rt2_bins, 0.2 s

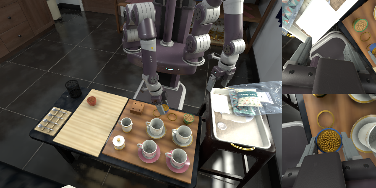R 345 98 84, -1 38 -93, 100 1 0, 56. L 231 333 223, 0 0 -100, 65 -76 0, 78. Base. Camera 937 179 822, -64 -23 -73, -33 94 -1

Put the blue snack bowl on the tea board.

0 125 154 116 128 128 128 132 128 128 128 128 128 128 43 128 128 128
